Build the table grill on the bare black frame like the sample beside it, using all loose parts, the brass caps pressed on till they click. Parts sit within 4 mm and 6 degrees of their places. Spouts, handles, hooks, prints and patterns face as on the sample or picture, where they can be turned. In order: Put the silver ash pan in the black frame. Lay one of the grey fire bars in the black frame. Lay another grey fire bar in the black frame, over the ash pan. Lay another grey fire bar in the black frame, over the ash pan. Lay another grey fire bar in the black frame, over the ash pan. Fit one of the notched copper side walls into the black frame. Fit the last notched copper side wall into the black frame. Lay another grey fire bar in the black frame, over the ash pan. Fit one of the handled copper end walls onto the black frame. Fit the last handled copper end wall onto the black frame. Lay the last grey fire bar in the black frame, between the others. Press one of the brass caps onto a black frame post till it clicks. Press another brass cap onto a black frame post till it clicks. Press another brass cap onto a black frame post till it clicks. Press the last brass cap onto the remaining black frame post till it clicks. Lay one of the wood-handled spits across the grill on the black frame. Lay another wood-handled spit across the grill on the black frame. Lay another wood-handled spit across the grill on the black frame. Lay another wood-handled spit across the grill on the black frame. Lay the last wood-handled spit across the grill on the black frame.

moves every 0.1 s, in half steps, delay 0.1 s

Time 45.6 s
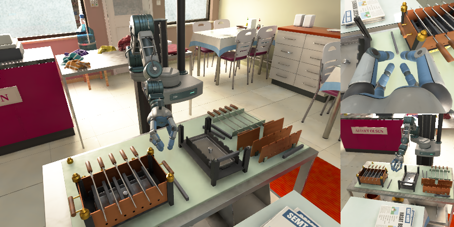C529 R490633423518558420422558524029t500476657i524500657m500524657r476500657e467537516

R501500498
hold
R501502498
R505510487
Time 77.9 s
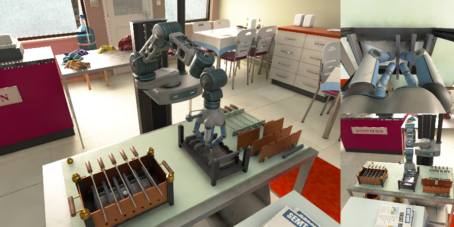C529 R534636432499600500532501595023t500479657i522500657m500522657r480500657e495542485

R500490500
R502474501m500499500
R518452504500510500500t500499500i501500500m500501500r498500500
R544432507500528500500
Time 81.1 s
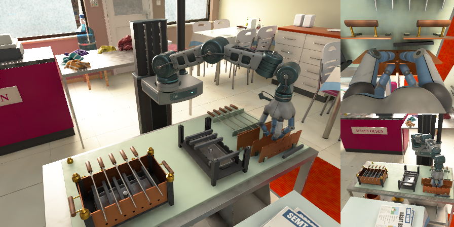C529 R602635442500600500596500472026t500478658i522500657m500522657r478500657e544557482

Rt500505500i495500500m500496500r504500500
hold
Rt500506500i495500500m500496500r505500500
Rt500506500i495500500m500496500r505500500
Rt500506500i495500500m500496500r505500500
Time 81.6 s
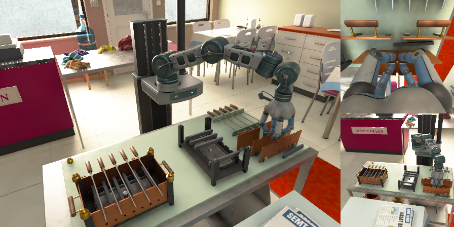C529 R602635442500600500596500472016t500484658i517500657m500519657r482500657e544557482

Rt500506500i495500500m500495500r505500500
Rt500502499i495500500m500495500r505500500
Rt500500499i495500500m500500501r499500500
Rt500506497i494500497m500494497r507500497
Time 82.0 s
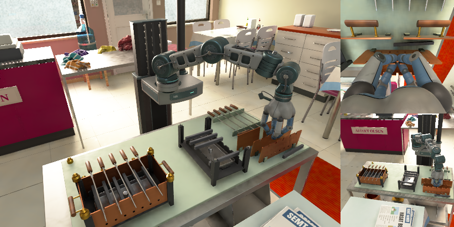C529 R602635442500600500596500472009t500487658i512500658m500515658r485500658e544557482

Rt500513494i485500490m500485491r517500490
Rt500518490i476500483m500476484r526500483
Rt500518490i475500483m500475484r526500483
Rt500518490
Rt500517490m500477485
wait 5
R500496500
hold
hold
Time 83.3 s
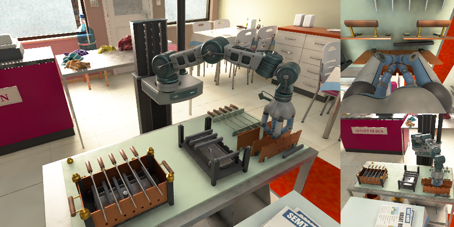C529 R602635442500600500596501472003t500490657i511500657m500512656r488500657e544557482

hold
R500482500
R500460500
R496426501498496499500
R488398498498488499500e484464509
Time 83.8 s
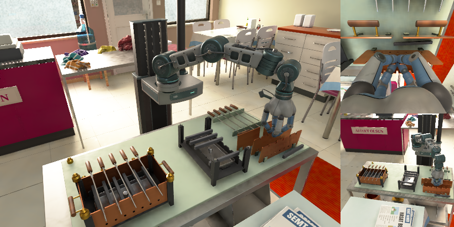C529 R602630442500600500596500472003t500490657i511500657m500512656r488500657e543554482

R469386498501474498500e468460501
R449390495503458499500
R431410491500444500500
R422434492500436500500
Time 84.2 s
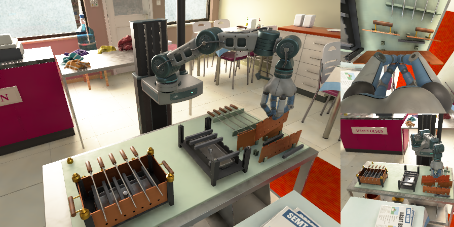C529 R595607441501600500600499496003t500490657i511500657m500512656r488500657e534545483

R418456492500432500500
R417472490500430500500
R417486490500430500500
R416492492501430498500
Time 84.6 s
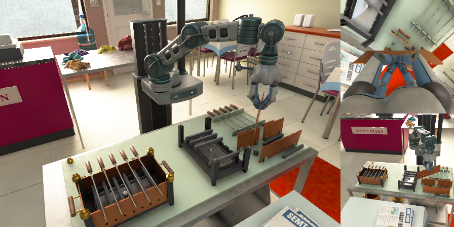C529 R577599439501600500589499545003t500490657i511500657m500512656r488500657e518542482

R418498492501430498500
R418500492500430500500i476499483r525499484
R424504493500436500500i476499483r525499484
R435508492501444498500i476499483r525499484
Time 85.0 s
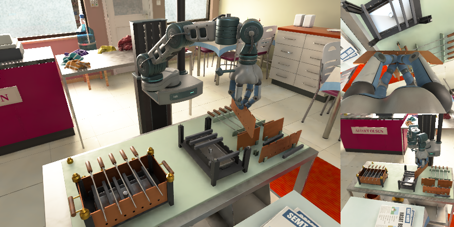C529 R560598437502600500555499583003t500490657i511500657m500512656r488500657e504542481

R455520495503460499500i476499484r525499484
R473528497502478501500i476499484m500478486r525499484
R489522500i476499484r525499484
R496508501i476498483r525498484
